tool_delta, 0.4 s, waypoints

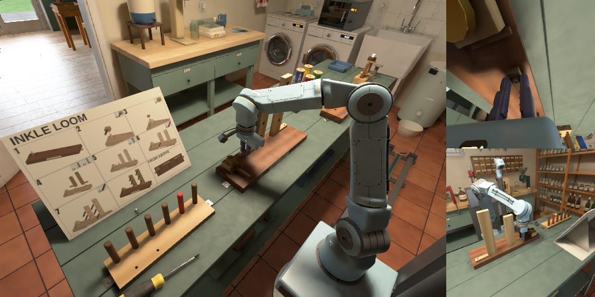R 105 548 649, 4 100 3, -64 0 77, 17. Camera 601, 3 65 76, 100 -5 0

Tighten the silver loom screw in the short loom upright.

R505497500500500408501
